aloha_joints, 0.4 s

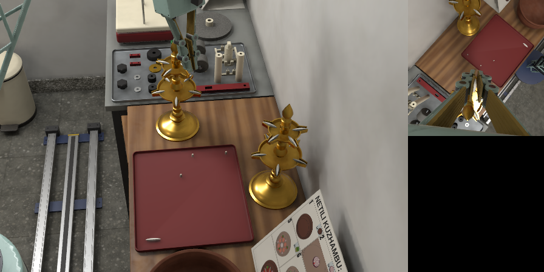R joints 39 37 91 -17 58 118, 593 -564 337, -23 -13 -96, -53 84 1, 6. Torso joints 220. Camera -563 -461 1283, 67 -9 -74, -11 -99 2
[0.681, 0.646, 1.593, -0.295, 1.019, 2.064, 0.03, 0.220]

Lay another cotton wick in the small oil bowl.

[0.642, 0.697, 1.557, -0.345, 1.053, 2.181, 0.04, 0.220]
